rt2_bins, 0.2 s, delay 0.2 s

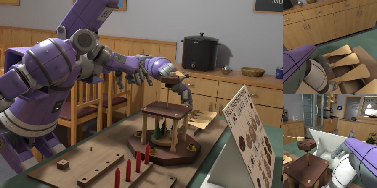R 487 -129 278, 8 55 -83, 96 20 22, 59, tips 15 -4 124, 15 97 125, 6 43 75, -10 41 66. L 533 378 77, 39 -7 -92, -2 -100 6, 13, tips 15 -28 125, 15 -67 126, 7 -44 74, -10 -40 66. Base. Camera 913 -962 485, -42 87 -25, 89 45 6

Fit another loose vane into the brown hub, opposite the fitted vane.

0 128 128 128 128 128 128 98 128 128 128 128 128 128 128 128 128 128 128 128 129 128 128 128 128 128 222 128 128 128 128 128 128 128 128 128 128 128 128 128 128 128
